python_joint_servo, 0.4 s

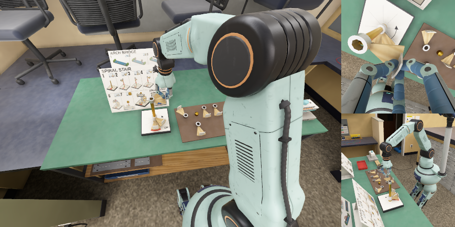R joints -18 25 87 -1 62 110, 498 168 248, -2 2 -100, -4 -100 -2, 0, tips 0 -7 146, 6 6 144, -5 6 145. Torso joints 285. Base. Camera 44 201 726, 58 -8 -81, -13 -99 0
arm.servo_j([-0.312, 0.429, 1.515, -0.010, 1.089, 1.926])
arm.gripper.move(0.000)
arm.move_thumb(0.000, -0.007, 0.146)
arm.move_index(0.006, 0.006, 0.144)
arm.move_middle(-0.005, 0.006, 0.145)
torso.move(0.285)
base.move(0.000, 0.000, 0.000)

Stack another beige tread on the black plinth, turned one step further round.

arm.servo_j([-0.325, 0.457, 1.541, -0.034, 1.036, 1.951])
arm.gripper.move(0.027)
arm.move_thumb(0.000, 0.018, 0.130)
arm.move_index(-0.018, -0.011, 0.123)
arm.move_middle(0.022, -0.013, 0.121)
